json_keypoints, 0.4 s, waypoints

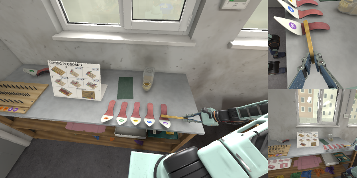R 388 -190 33, 25 59 -77, 96 -2 29, 13. Base. Head 6 49. Camera -2 143 758, 66 7 -75, 10 -99 0
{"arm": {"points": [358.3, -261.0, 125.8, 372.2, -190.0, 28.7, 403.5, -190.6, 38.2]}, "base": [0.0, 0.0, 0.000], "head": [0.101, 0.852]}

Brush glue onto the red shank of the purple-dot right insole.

{"arm": {"points": [394.7, -261.2, 141.2, 391.9, -190.3, 43.3, 421.0, -190.9, 46.5]}, "base": [0.0, 0.1, 0.000], "head": [0.098, 0.850]}
